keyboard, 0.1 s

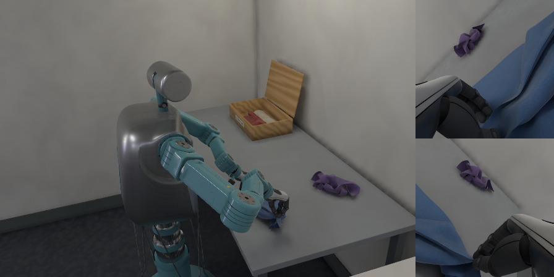R 203 885 1072, 0 100 0, 96 0 28, 0, tips 16 41 125, 22 51 126, 6 48 125. L 113 948 1292, -1 100 0, -96 -1 -28, 21, tips 15 -27 124, 21 -64 125, 4 -63 125. Base. Camera 963, -4 44 90, 100 8 0

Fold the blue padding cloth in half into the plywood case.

L> x7 index 0 1 0
